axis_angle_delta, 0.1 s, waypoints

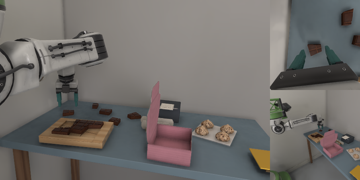R 985 177 57, 16 6 -99, 35 -94 0, 67. Camera 65 -319 402, 95 17 -26, 18 -98 3

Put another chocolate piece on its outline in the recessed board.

position: 0.4 0.2 -0.5; rotation: -0.06 -0.28 -0.96 0.4
